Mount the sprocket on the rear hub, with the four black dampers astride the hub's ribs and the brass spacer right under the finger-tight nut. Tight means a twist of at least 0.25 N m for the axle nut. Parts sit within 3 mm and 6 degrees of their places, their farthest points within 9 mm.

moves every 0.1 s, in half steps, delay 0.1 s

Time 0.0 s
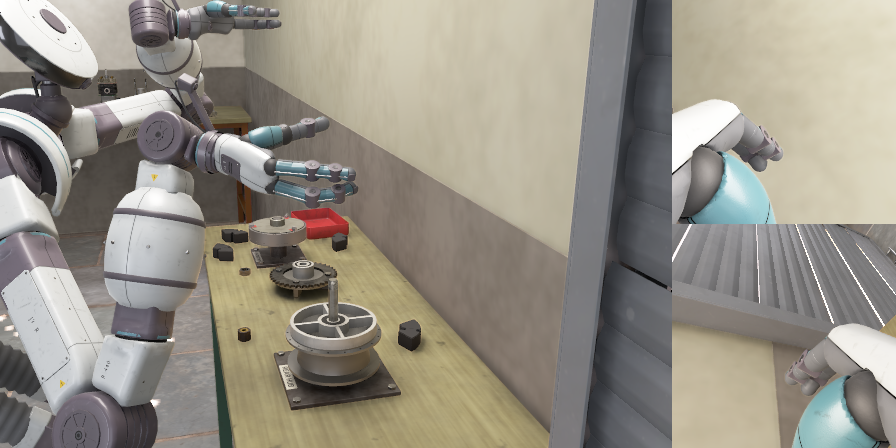C517 R499546488597489523526540412119t521486652i530630654m506630655e415645463 L459497646596496474473491404119t521513652i530370654m506370654e395557728

hold
B498498499
B494494497
B488488493
B482482490
B477477487
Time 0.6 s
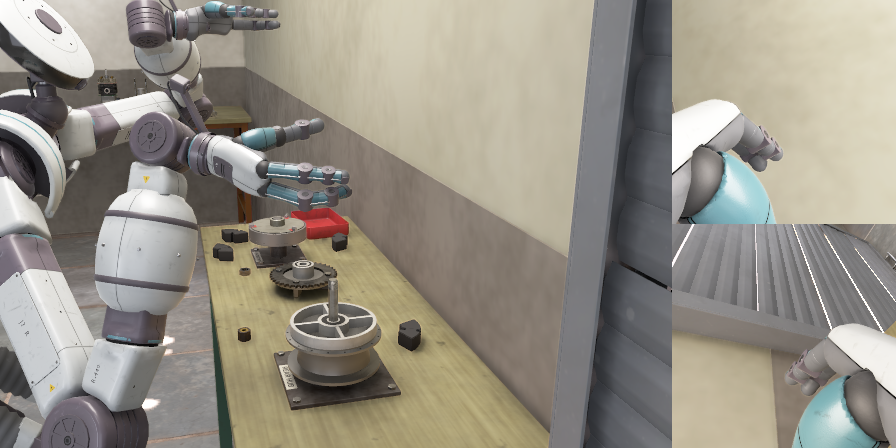C517 R494546480597489521524540412119t521486652i530630654m506630655e410645455 L457497638596496472471491405119t521513652i530370654m506370654e394557721

B473472485
B469469483
B466467481
B465465480
B465465480
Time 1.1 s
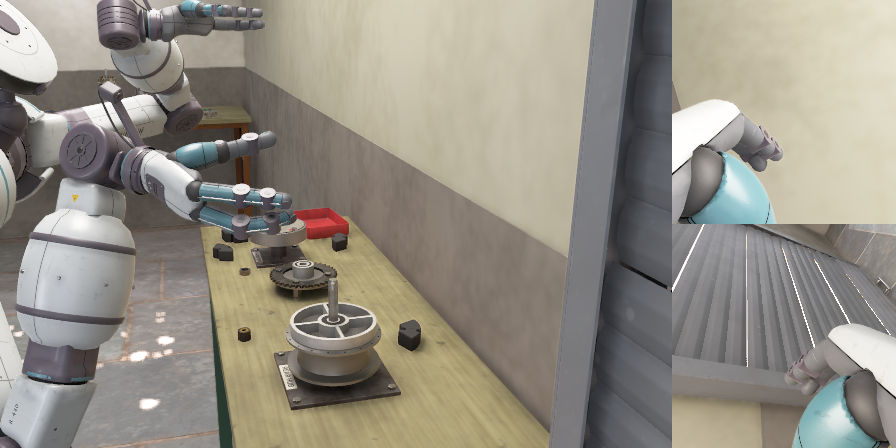C517 R475546447598489515518540410119t521486652i530630654m506630655e390645429 L449497608594496465465491407119t521513652i530370654m506370654e392557695

B466466481
B467468482
B470470483
B474474485
B479479488
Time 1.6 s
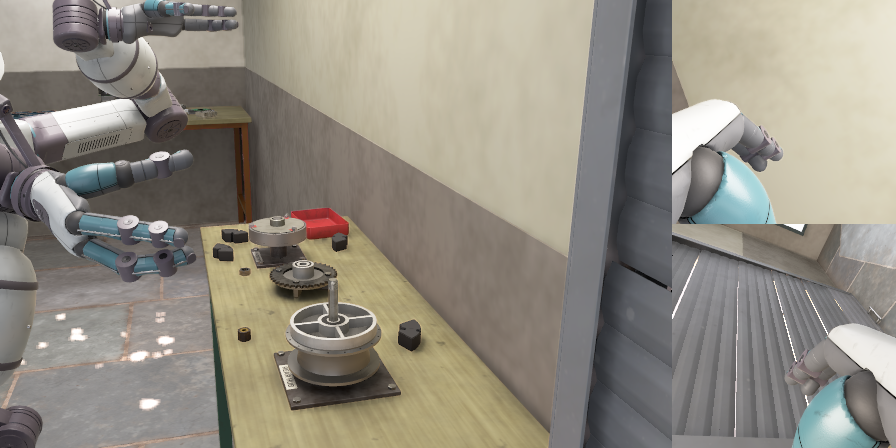C517 R454546416599489509513540409119t521486652i530630654m506630655e368645404 L438496578591496459459492409119t521513652i530370654m506370654e388557669

B484484491
B490489494
hold
hold
hold
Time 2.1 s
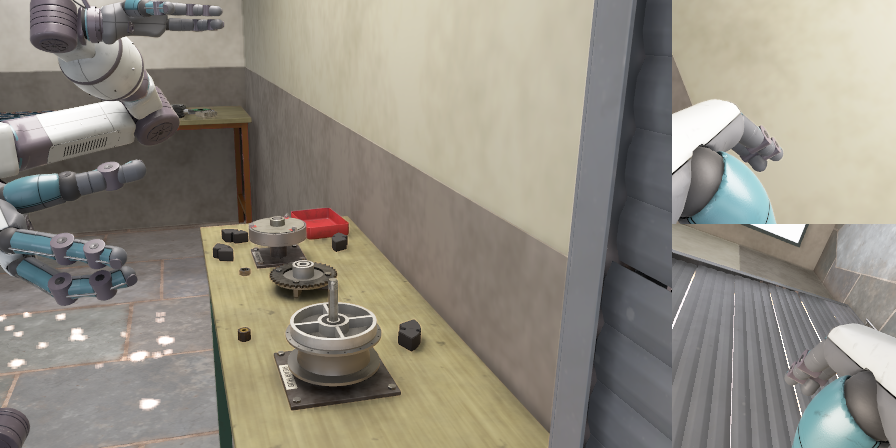C517 R448546408599489507511540409119t521486652i530630654m506630655e361645397 L435496569591496458458492410119t521514652i530370654m506370654e386557662

hold
hold
hold
hold
hold
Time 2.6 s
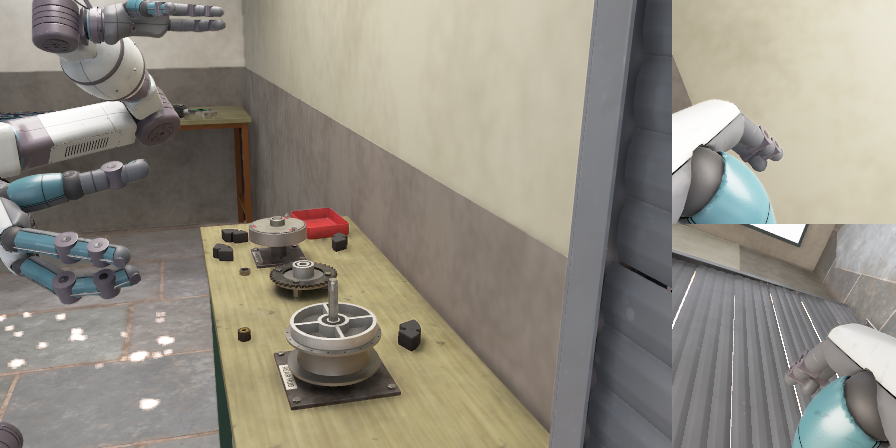C517 R448546408599489507511540409119t521486652i530630654m506630655e361645397 L435496570591496458458492410119t521514652i530370654m506370654e386557662

L501510512505500505500t500499500i500501500m500501500
L499520523511498510500t500496501i500504501m500505500
L496530536516496515500t500492501i500507501m500508500
L496540546521496520500t500490501i500510501m500510500e451504546
L498546552525498521500t500489500i500511500m500511500
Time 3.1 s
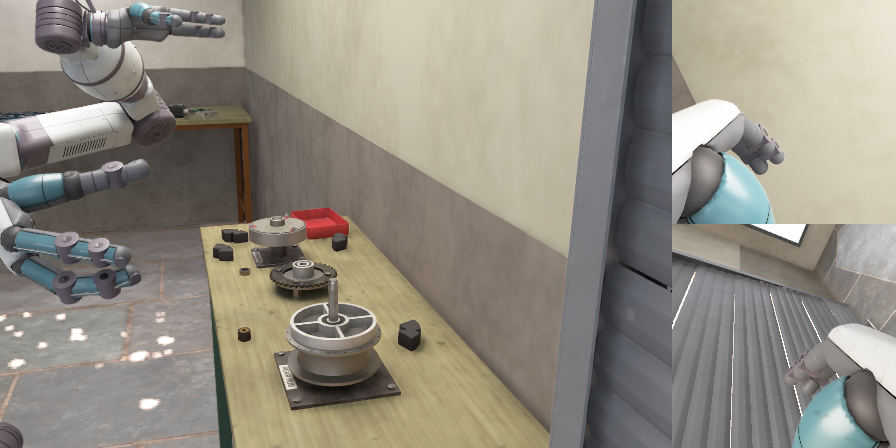C517 R448546408599489507511540409119t521486652i530630654m506630655e361646397 L435504577591510460460498408107t522506653i530379655m506378654e379558668

L498548554526498523500t500490500i500510500m500511500
L498550554524498523500t500490500i500510500m500511500
L500552551524498523500t500489500i500510500m500511500
L500554551526500525500t500489500i500510500m500511500e434504542
L500554553526500525500t500491500i500503500m500502500
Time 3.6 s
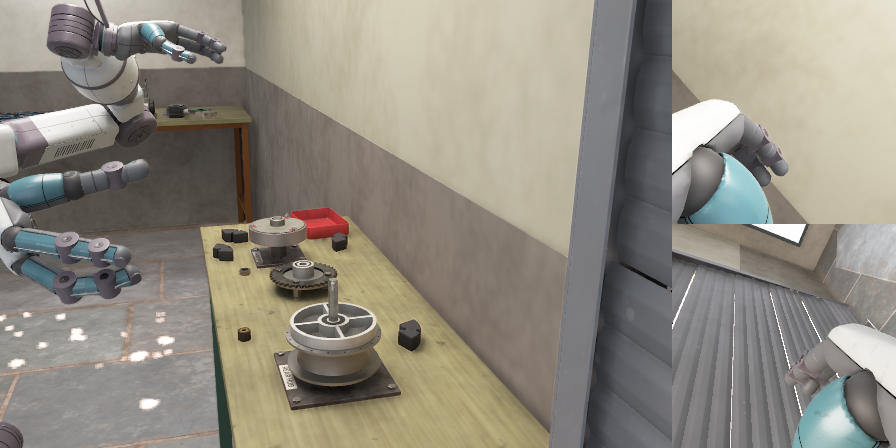C517 R448546408599489507511540409119t521486652i530630654m506630655e362646397 L435519591586538467460511409074t522489653i530395655m506395654e363561680

L499556558524502523500t500501500m500501500
L499562560524502525500t499500500i500501500m500502500
L500566562524502525500t500495500i500504500m500503500
L500568562524504525500t501480498i500513499m500507499
L501574566522506526500t500499500i500501500m500501500e411508531
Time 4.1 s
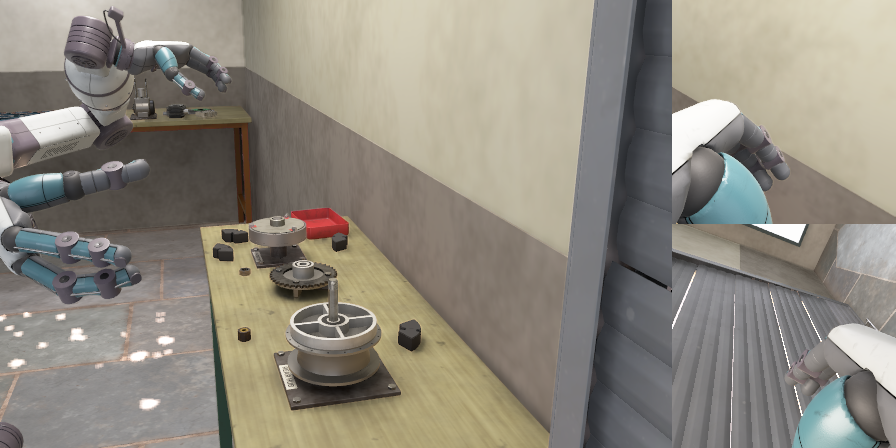C517 R448546408599489507511540409119t521486652i530630654m506630655e362646397 L434537608574563477455522414060t522480653i530401655m506399654e343564689

L501578567520508526500i500498500e402504531
L499580568518508525500
L499582566516510523500
L501582566513512522500
L501584566509512521500
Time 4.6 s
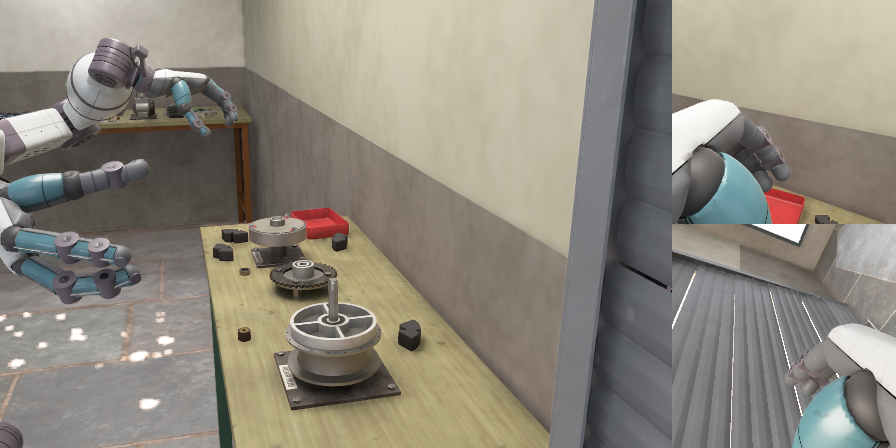C517 R448546408599489507511540409119t521486652i530630654m506630655e361646397 L434559626556581483442524422065t521485653i530399655m506399654e318566696

L500586564506512519500
L502588561504512518500
L501590559502514516500
L501594557499514515500
L500594553497514513500
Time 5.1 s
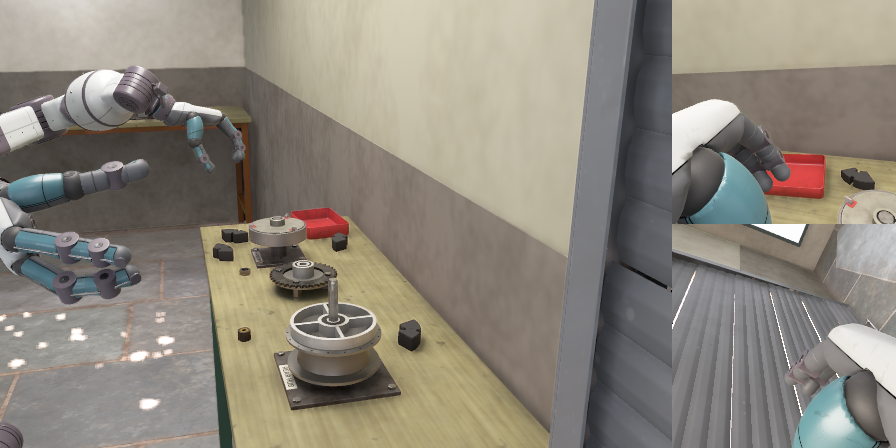C517 R448546408599489507511540409119t521486652i530630654m506630655e361645397 L434587644538590480428515432066t521485653i530399655m506399654e298563697

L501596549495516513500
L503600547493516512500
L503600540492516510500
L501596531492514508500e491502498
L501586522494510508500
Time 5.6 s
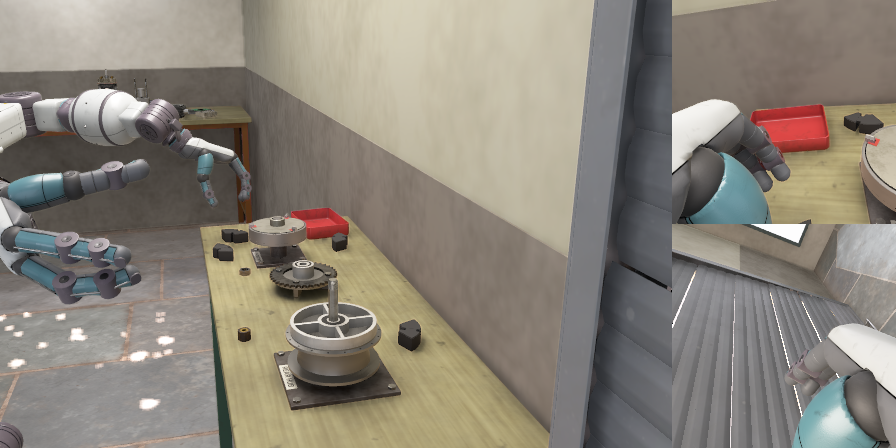C517 R448546408599489507511540409119t521486652i530630654m506630655e362645397 L433611653525592470419504442066t521485653i530399655m506399654e289560696

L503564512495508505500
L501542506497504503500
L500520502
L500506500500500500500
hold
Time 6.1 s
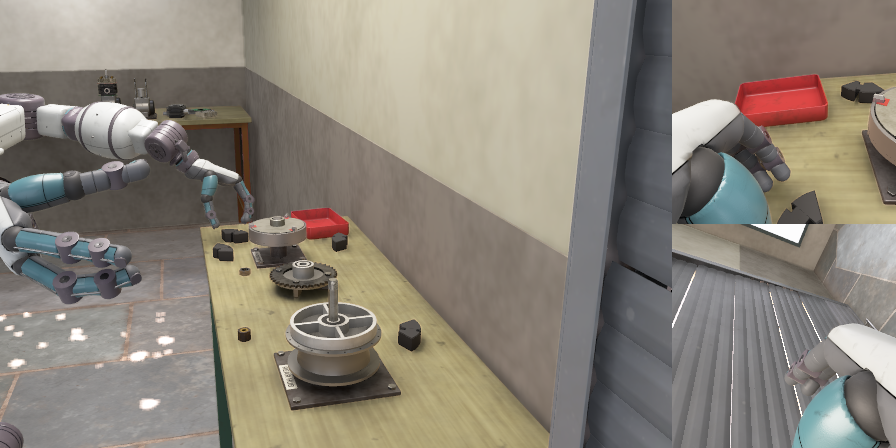C517 R448546408599489507511540409119t521486652i530630654m506630655e362645397 L433621655522592467416500445066t521485653i530399655m506399654e290561696

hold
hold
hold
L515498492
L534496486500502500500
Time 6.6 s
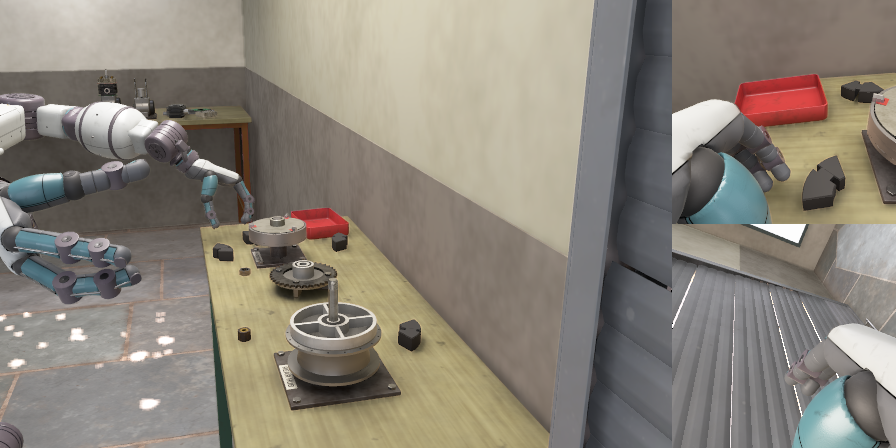C517 R448545408599489507511540409119t521486652i530630654m506630655e362645397 L434620654522592467416500445066t521485653i530399655m506399654e291562696

L549494480500504500500
L552496478500504500500
L543504482
L530514489
L515524492
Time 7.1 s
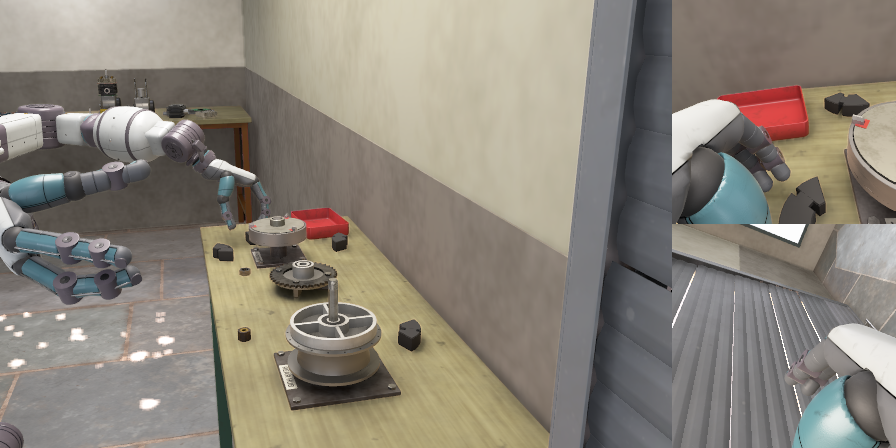C517 R448546408599489507511540409119t521486652i530630654m506630655e362645397 L446621650521592466415500447066t521485653i530399655m506399654e304569697

L503532497
L500532500
L498526500
L498516500
hold
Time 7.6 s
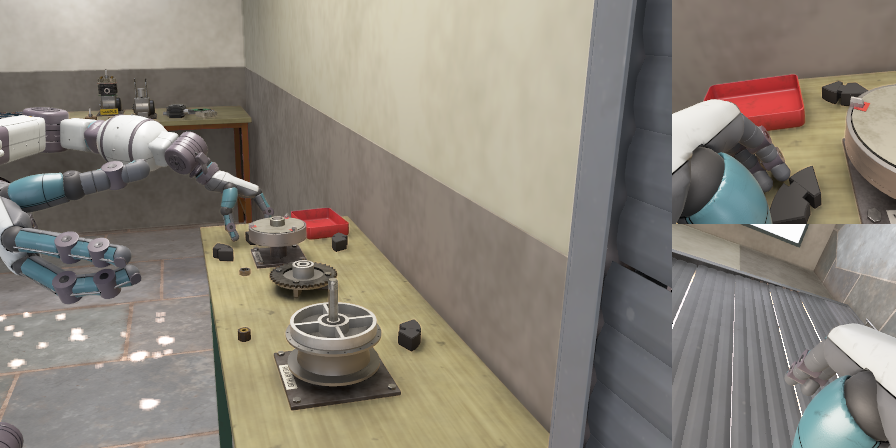C517 R448546408599489507511540409119t521486652i530630654m506630655e362645397 L446628649521592466415500447066t521485653i530399655m506399654e305570697

hold
Lt500498500i500502500m500502500
Lt500494500i500505500m500505500
Lt500491500i500508500m500508500
Lt500489500i500510500m500510500
Lt500489500i500511500m500511500
Lt500490500i500512500m500511500
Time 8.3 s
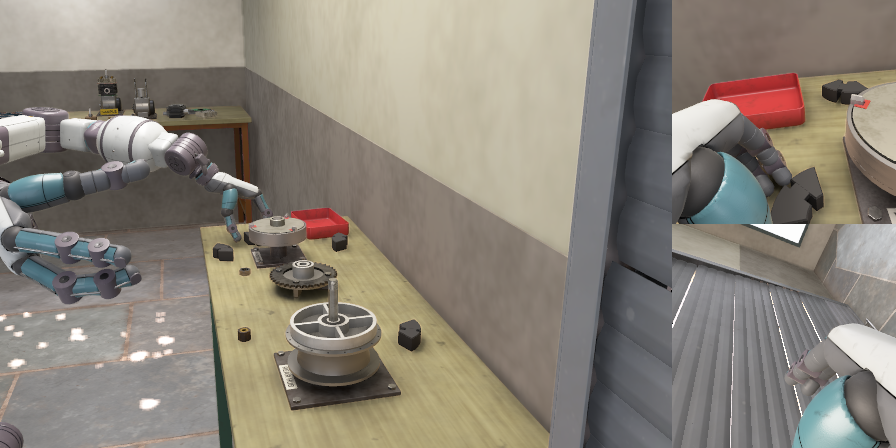C517 R448546408599489507511540409119t521486652i530630654m506630655e362645397 L446628649521592467415500447046t521475653i530408655m506409655e305570697

Lt500491500i500512500m500511500
Lt500503500i500501500m500505500
Li500500499m500505500
Lt501492498i500508498m500501499
Lt502482496i500514497m500503498
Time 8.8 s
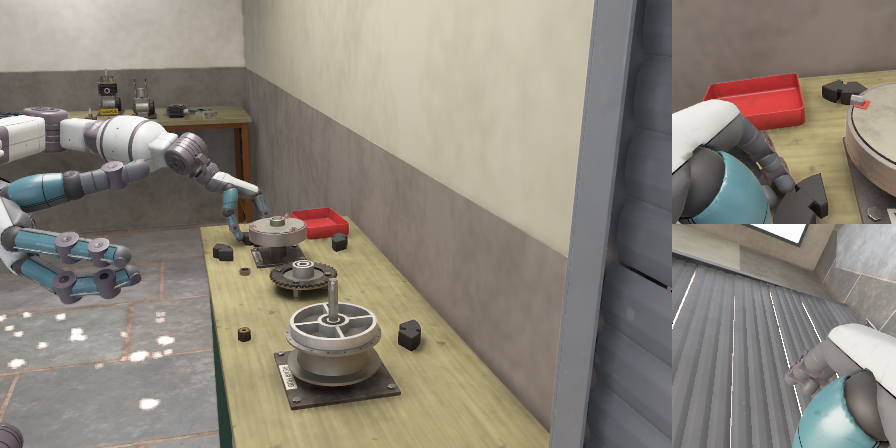C517 R448546408599489507511540409119t521486652i530630654m506630655e362645397 L446628649521592467415500447035t521473654i530415655m506421655e305570697

Lt502476495i500517496m500504498
Lt503479495
Li499518495
Lt503491498i499513497m500500501
Lt503496500i499510498m500498501
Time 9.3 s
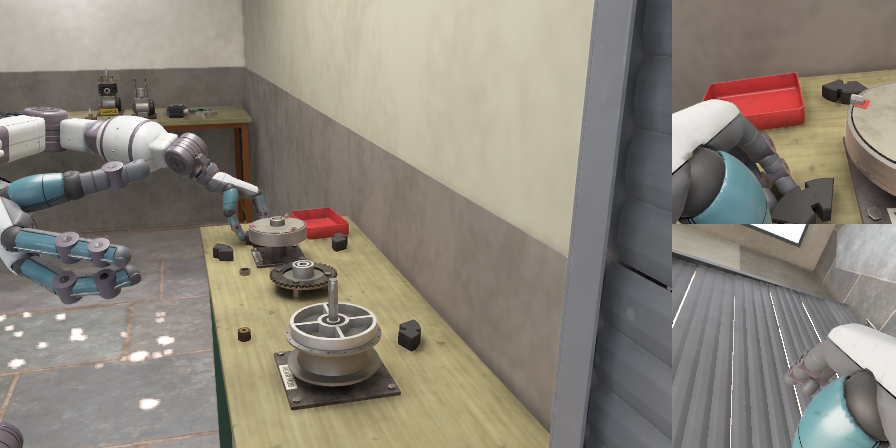C517 R448546408599489507511540409119t521486652i530630654m506630655e362645397 L446628649521592467415500447022t520464652i530418655m506425652e305570697

hold
Lt502496499i500507498
Lt500497499i500501500m500501500
Lt499498499i500499500
Lt499499500i500498500m500500499
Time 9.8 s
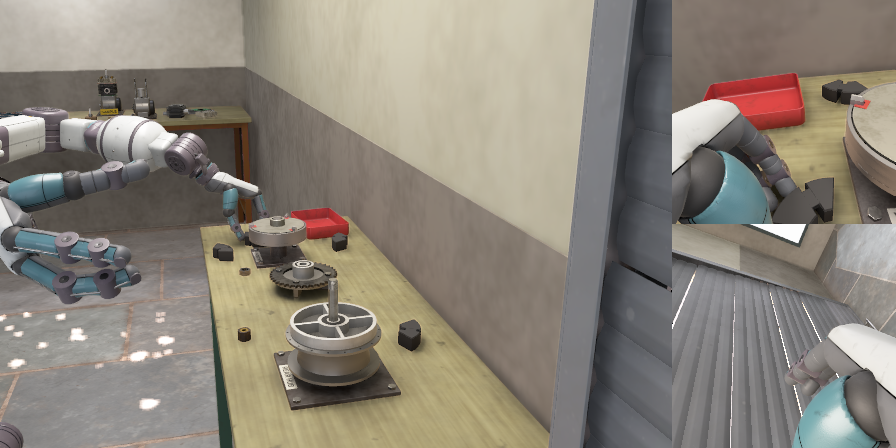C517 R448546408599489507511540409119t521486652i530630654m506630655e362645397 L446628649521592467415500447026t520467653i530419655m506423653e305570697

Lm500499500
Lt501500500i500499500m500498500
Lt500502500i500497500m500496501
Lt501507500i500493500m500490501
Lt501511500i500491499m500487501
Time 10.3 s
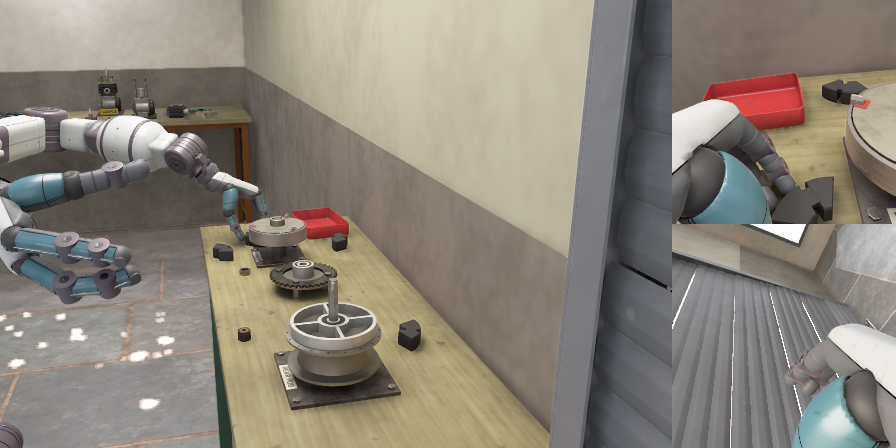C517 R448546408599489507511540409119t521486652i530630654m506630655e362645397 L446628649521592467415500447033t520469653i530414655m506419654e305570697

Lt501512500i500490499m500486500
Lt501512500i500490499m500487500
Lt501510500i500491500m500489500
Lt501505500
hold
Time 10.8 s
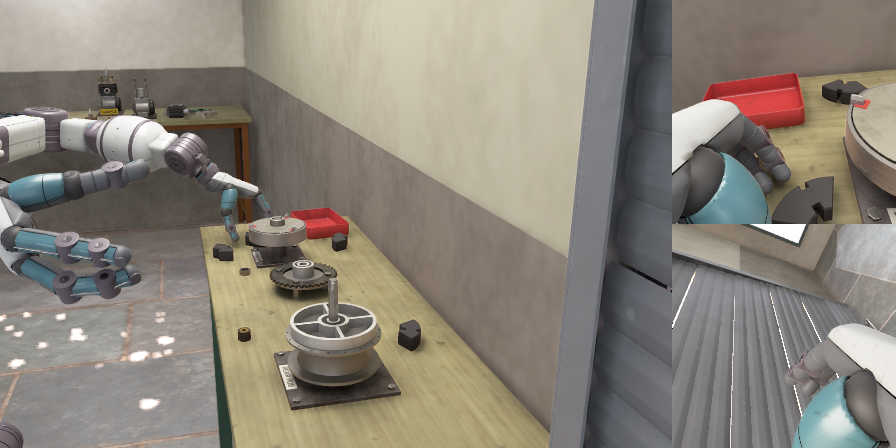C517 R448546408599489507511540409119t521486652i530630654m506630655e362645397 L446628649521592467415500447066t521485653i530399654m506400654e305570697

hold
hold
L500496500
L502480500
L502464500
L500458500
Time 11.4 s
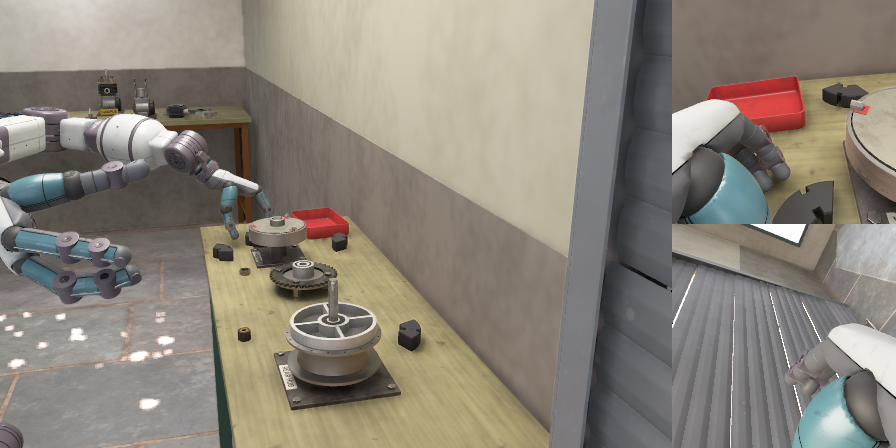C517 R448546408599489507511540409119t521486652i530630654m506630655e362645397 L447624649521592467415500447066t521485653i530399654m506399654e305570697

L500464500500502500500
L500478500
hold
hold
hold
L501498498500506500500i500501500
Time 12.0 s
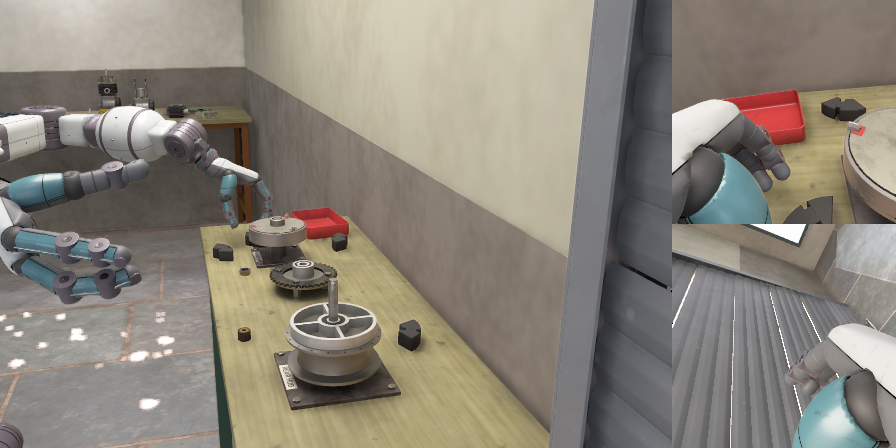C517 R448546408599489507511540409119t521486652i530630654m506630655e362645397 L447619649521592466415500448066t521485653i530399654m506399654e304569697

L503494495500514500500
L505492495500524500500
L506490492500532500500
L508494490498534500500
L508500490498530499500
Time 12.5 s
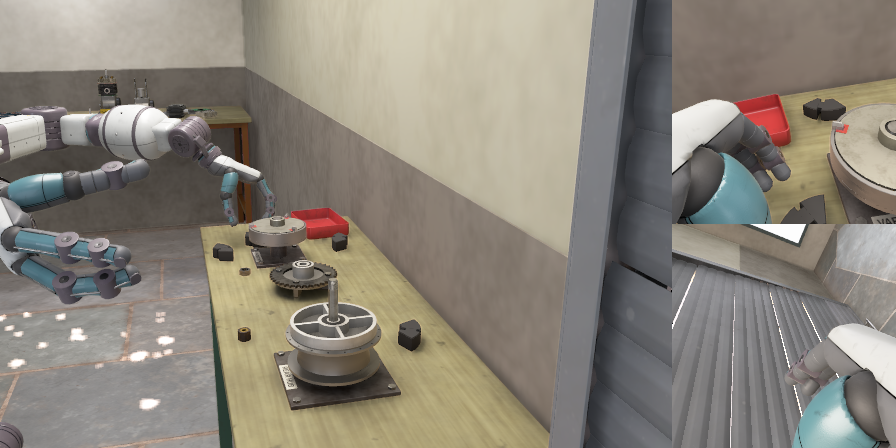C517 R448546408599489507511540409119t521486652i530630654m506630655e362645397 L447617648514592463406500466066t521485653i530399654m506399654e306570697

L507508494498520499500
L503512497498510500500
L500510500500504500500
hold
hold
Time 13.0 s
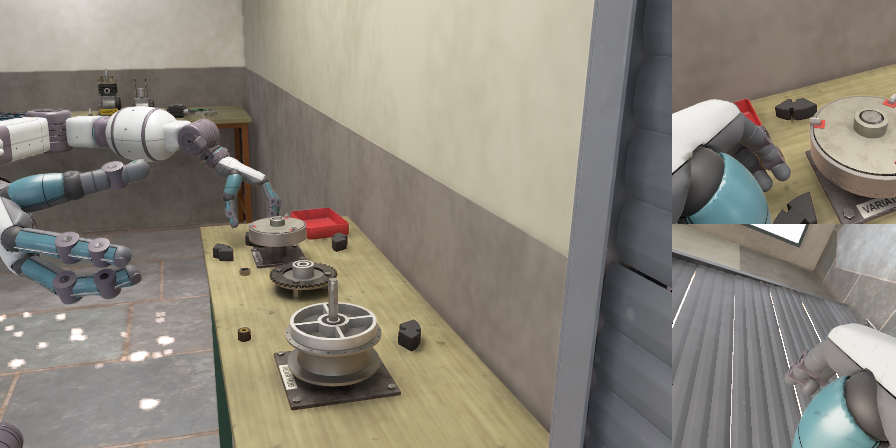C517 R448546408599489507511540409119t521486652i530630654m506630655e362645397 L448619646509592461402501479066t521485653i530399654m506399654e307571697

hold
L500512498
L500524498
L500532498
L500532500e502496501
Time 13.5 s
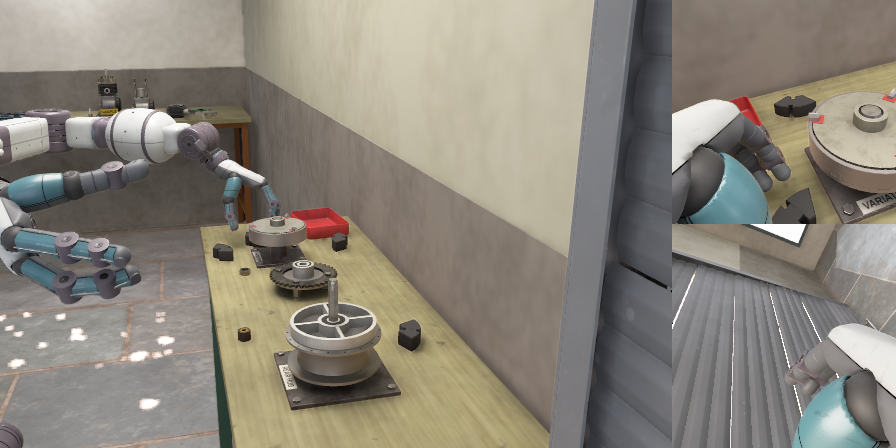C517 R448546408599489507511540409119t521486652i530630654m506630655e362645397 L448623646509592461402501479066t521485653i530399654m506399654e307571697

L500528500
L500520500
L498514500
hold
L500500500
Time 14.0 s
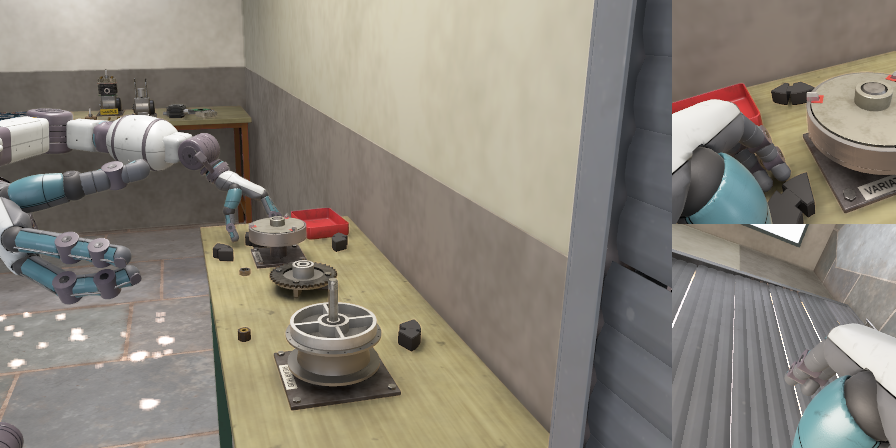C517 R448546408599489507511540409119t521486652i530630654m506630655e362645397 L448628646509592461402501479066t521485653i530399654m506399654e307571697

Lt500498500i500502500m500501500
Lt500494500i500505500m500505500
Lt500491500i500509500m500508500
Lt500489500i500510500m500510500
Lt500490500i500511500m500511500
Lt500491500i500511500m500511500
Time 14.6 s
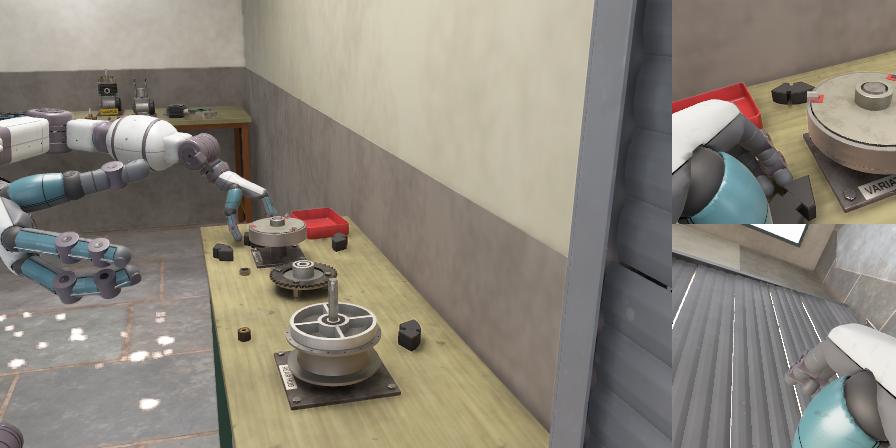C517 R448546408599489507511540409119t521486652i530630654m506630655e362645397 L448628646509592461402501479044t522474653i530410655m506410654e308571697

Lt500503500i500499500m500511500
Lt500499499i499503499m500499500
Lt501490498i499508498m500498499
Lt502481496i499513497m500499498
Lt502480496i500513497m500503498
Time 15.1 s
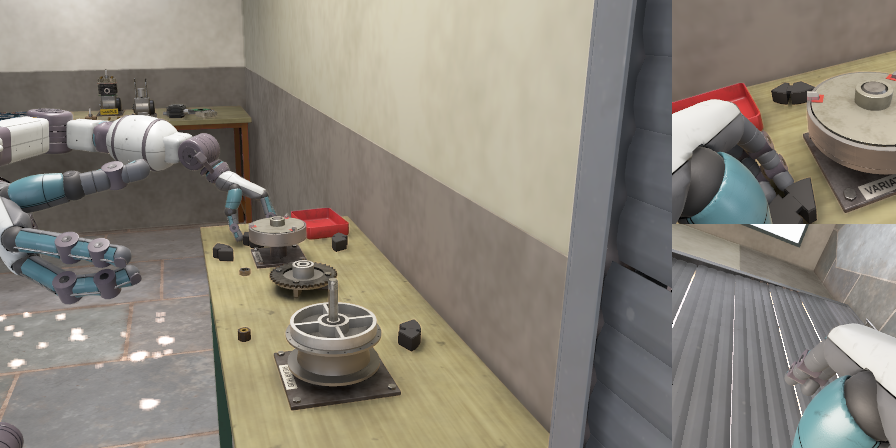C517 R448546408599489507511540409119t521486652i530630654m506630655e362646397 L448628646509592461402501479039t521473653i530412655m506415653e308571697

Lt502481496i500515497m500504499
Lm500503500
Li499516496
Lt504484497
L500496500
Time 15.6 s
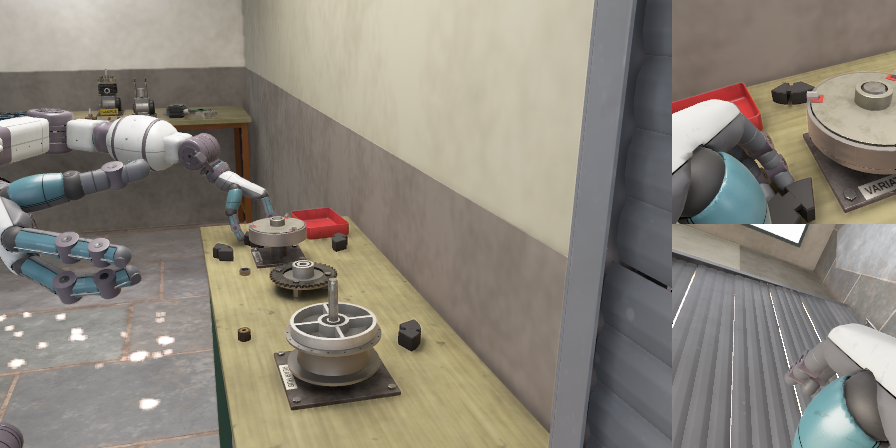C517 R448546408599489507511540409119t521486652i530630654m506630655e362645397 L448628646509592461402501479035t520470652i530412655m506419653e308571697

L501478498
L503452495
L506422488500504500500
L506402482500506502500
L512394473500506502500
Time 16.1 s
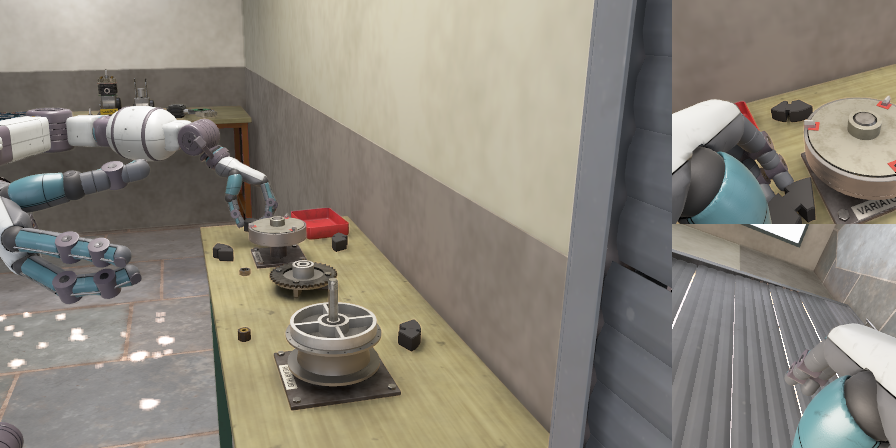C517 R448546408599489507511540409119t521486652i530630654m506630655e362645397 L449613644508592461402500481035t520470653i529412655m506419652e309570697

L518396461500506500500
L523404447500506500500
L528412436500506500500
L532426425500506500500
L536436416500506500500t505483497m500501500e586502482
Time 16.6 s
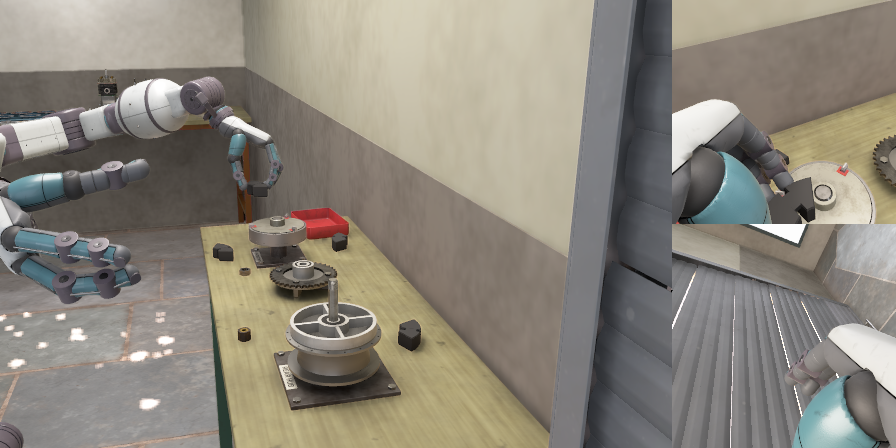C517 R448546408599489507511540409119t521486652i530630654m506630655e362645397 L455588629506592461401500486035t520470653i529412655m506419652e326572694

L538448407500506500500
L539456403500506500500
L540470400500506500500
L542476400500506500500e596500461
L542484398500506500500e591498458
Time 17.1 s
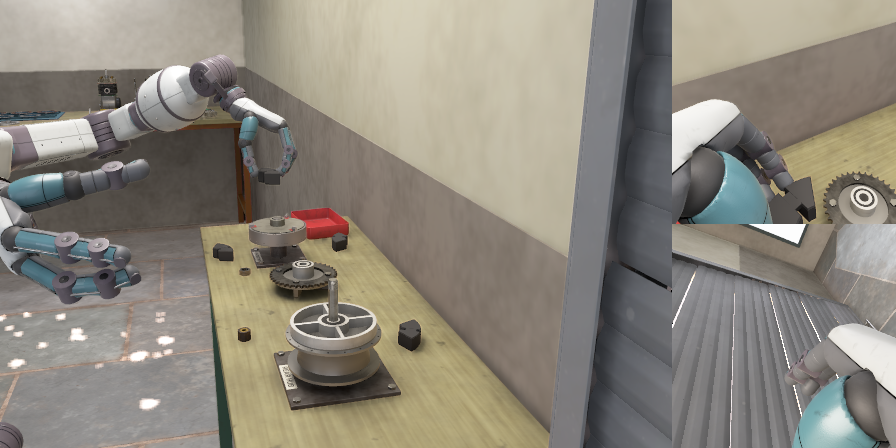C517 R448546408599489507510540409119t521486652i530630654m506630655e362645397 L467577600503592461400500492034t521471653i529412655m506420653e351572686

L542488396500506498500e588500455
L542496396500506498500e587502449
L542500396500506500500e582502448
L542504396500506500500e580500445
L542510396500506498500e578504439
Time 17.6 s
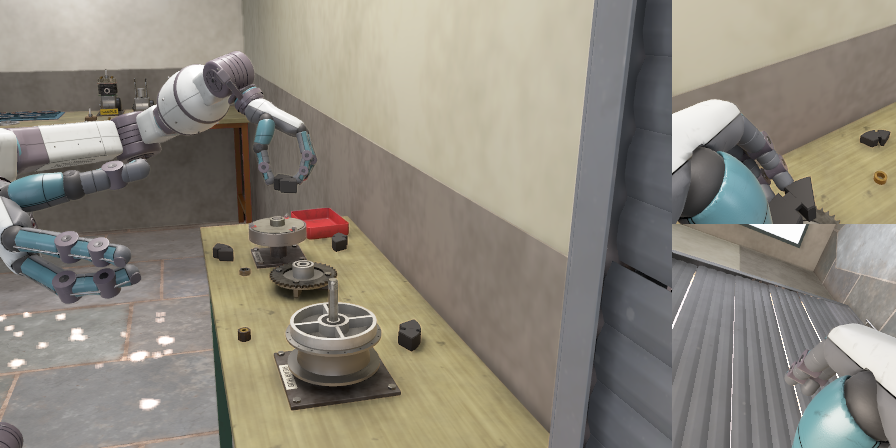C517 R448546408599489506510540409119t521486652i530630654m506630655e362645397 L478576572501592460400500498034t521471653i529412655m506420653e375572672

L542510396500506498500e572504438
L540514396500504498500e572504432
L540516396500504498500e568504431
L540520398500506498500e562508430
L542522398498506499500e559506427
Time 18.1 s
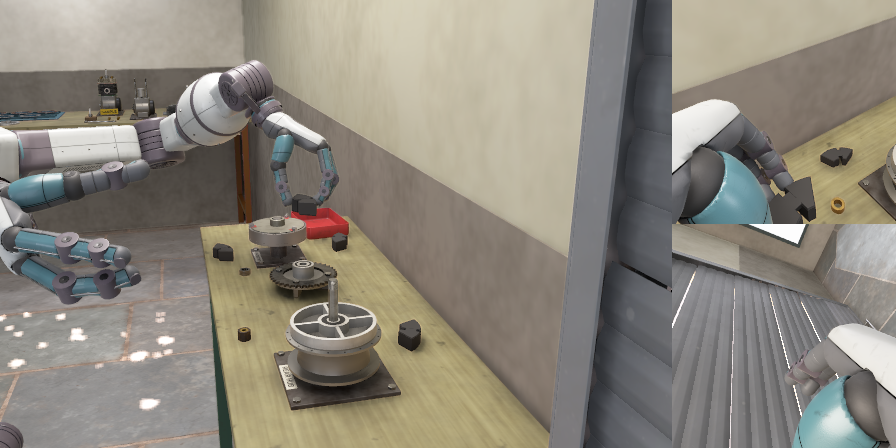C517 R448546408599489506510540409119t521486652i530630654m506630655e362645397 L488580547499592461400500503034t522471653i529412655m506420653e394573653

L540524398498506499500e557504425
L540528398500504498500
L540528400500504498500t502483496
L539530401500506498500
L539532403500506498500e542506416
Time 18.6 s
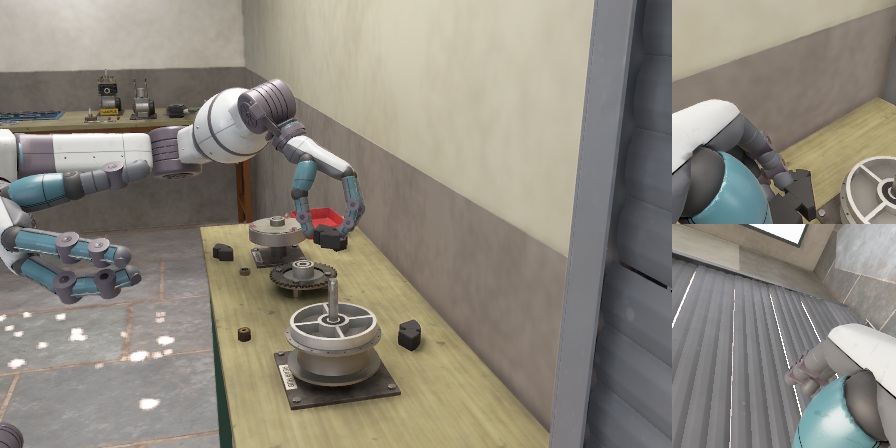C517 R448546408599489506510540409119t521486652i530630654m506630655e362645397 L499588519497592460400500509034t521470653i529412655m506420653e408576632

L539536403500504498500e538506415
L539536403500504498500e533510414
L534538410498506499500e529514419
L531536423e521514430
L522530446500502498500e513512448
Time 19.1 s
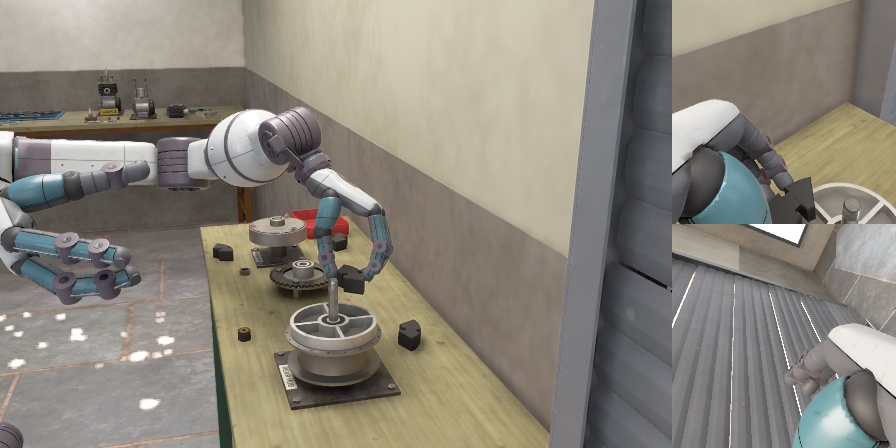C517 R448546408599489507510540409119t521486652i530630654m506630655e362645397 L508597494494591460401500513034t520470653i529412655m506420653e417578609

L513522466e507508468
L505512486
hold
hold
hold
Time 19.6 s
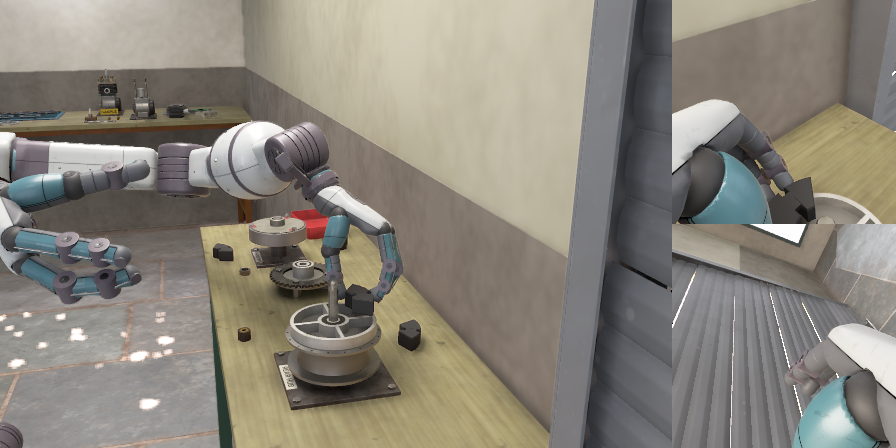C517 R448546408599489507511540409119t521486652i530630654m506630655e361645397 L510600490495592460401501514034t520470653i529412655m506420653e418579605

hold
L502504500500504500500
L502510500500506500500
L500514500498506500500
L498516500
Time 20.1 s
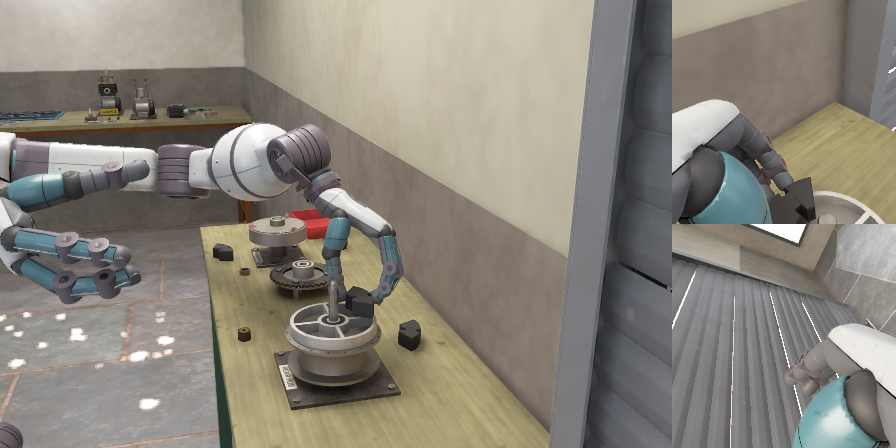C517 R448546408599489507511540409119t521486652i530630654m506630655e361645397 L510602490494591460402501517034t520470653i529412655m506420653e418580605

L500516500
L500514498t504483496m500501499
L500508500
hold
hold
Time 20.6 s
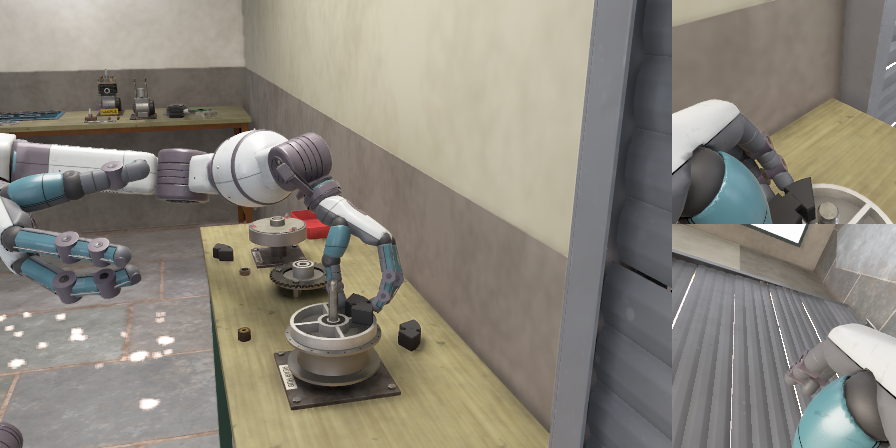C517 R448546408599489507511540409119t521486652i530630654m506630655e361645397 L510605490493591460402501518034t521470653i529412655m506420652e417582605

hold
Lt503487497i500512497
Lt501496499i500504499
Lt500501500i500499500m500499500
hold
Li500499500m500498500
Lt501500500
Lt501501500i500498500m500497500
Lt501502500i500498500
L500498498
L500480500i500501500
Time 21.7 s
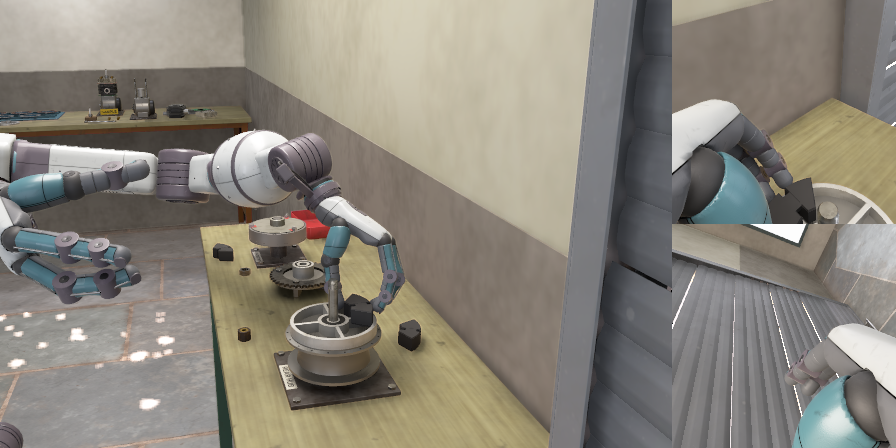C517 R448546408599489507511540409119t521486652i530630654m506630655e361645397 L510605490493591460402501518042t521475653i530408655m506416652e417582605

L500462500502502500500
L500462498506512499500m500499500
L499476496508522498500t500498500i500502500m500497502
L501488498510528498500t500494500i500505500m500501502
L501496496512534497500t500491500i500508500m500505502e509476477
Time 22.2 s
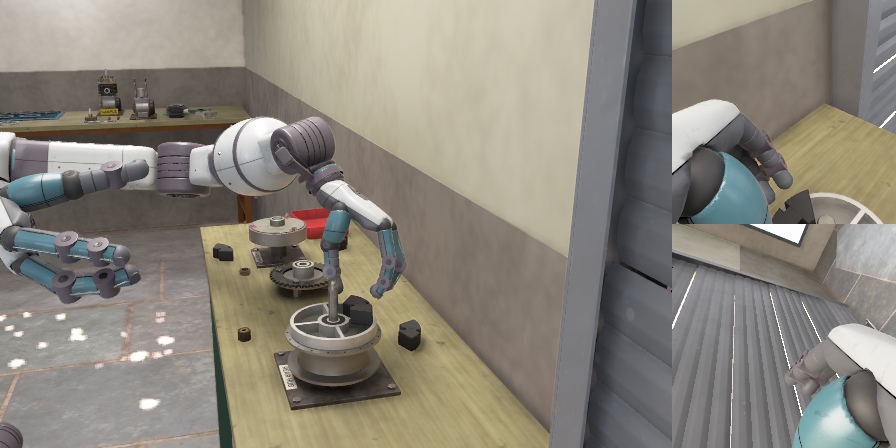C517 R448546408599489507511540409119t521486652i530630654m506630655e361645397 L510598489490593465404501528042t521474653i530410655m506414653e419577602

L501500494514536497500t500489500i500510500m500503501
L501500496513536495500t500496500i500505500m500504500
L499500494513536495500t500497500i500505500m500503500
L499502496513536493500m500501500
L499502496513536493500t501488497i500509498m500504499
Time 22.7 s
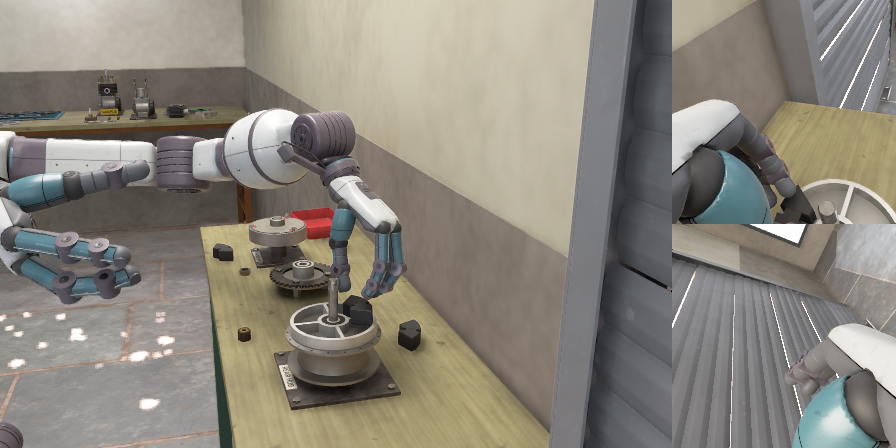C517 R448546408599489507511540409119t521486652i530630654m506630655e362645397 L509598489485597481419499558024t521465653i530420655m506420654e420573594

L497502497513536493500t500499500i500501500m500501500
L497500495510536491500t500496499i500503499m500502499
L497500495510536489500t499504502i500496501m500499501
L497500497510536489500
L497500497508534490500
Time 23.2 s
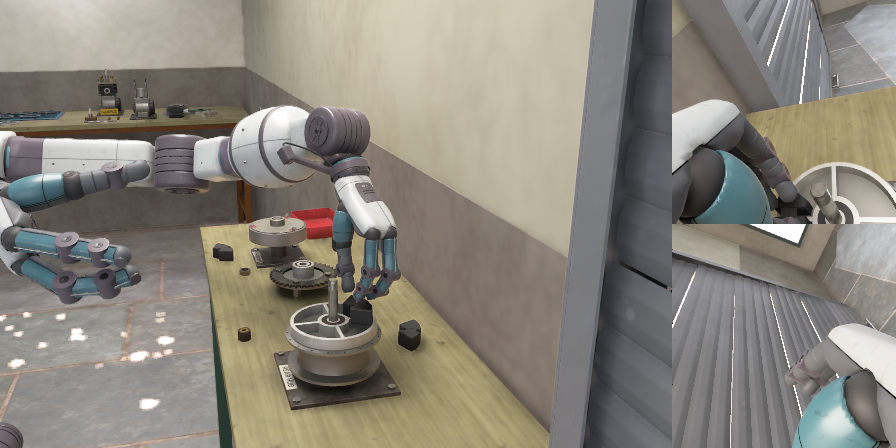C517 R448546408599489507511540409119t521486652i530630654m506630655e362645397 L509598488490599496443498582018t521461653i530424654m506422654e421572587

L497502497508532490500t500501500
L496504499506530490500e501492487
L497510497504524493500
L500518498503514495500
L500530498501506498500
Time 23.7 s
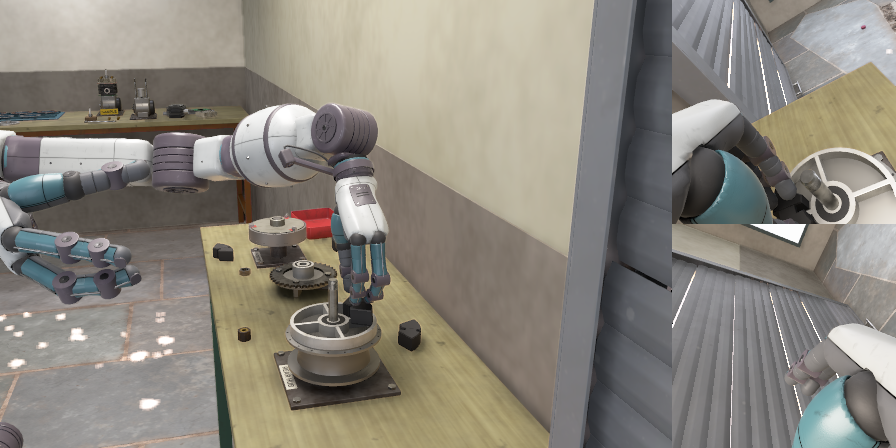C517 R448546408599489507511540409119t521486652i530630654m506630655e361645397 L508600488498600503466496594021t521462653i530422655m506421655e422571583

L500534502
L500534502
L500536502
L500536502
Li501498501
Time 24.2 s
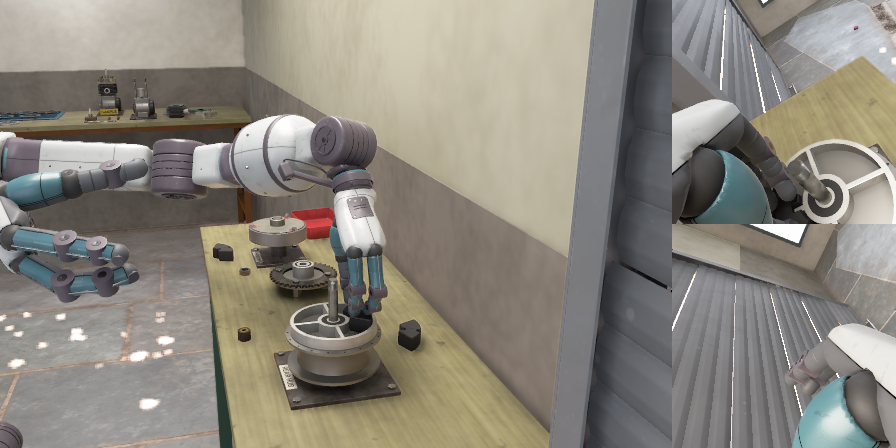C517 R447545408599489507511540409119t521486652i530630654m506630655e361645397 L508604488500600502467498595019t521463653i529424654m506423654e421574584

Li501497501
hold
L502530501t501499500
L502512501i501496502
L501484504t501502500i501494502m499496501
L496444509503494493500t501506500i501489501m499492500e500468525
